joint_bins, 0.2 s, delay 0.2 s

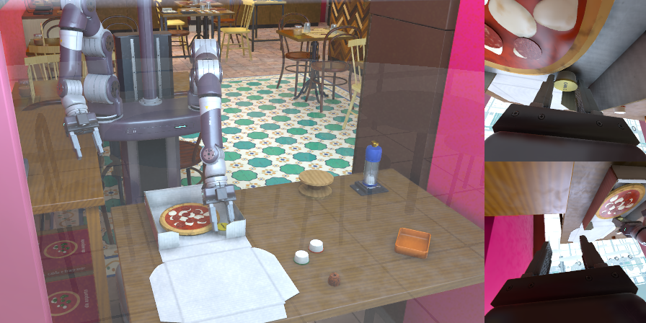R joints 35 0 19 146 -64 -33 21, 362 -266 1025, 65 15 -74, -21 98 1, 55. L joints -13 39 52 59 -112 6 121, 594 89 826, 54 -2 -84, 3 100 0, 42. Torso joints 724. Base. Camera 1843 -315 1610, -86 32 -40, 34 94 1

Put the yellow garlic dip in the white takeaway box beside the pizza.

117 148 126 107 124 124 155 149 128 127 128 129 128 128 128 147 127 128 128 128
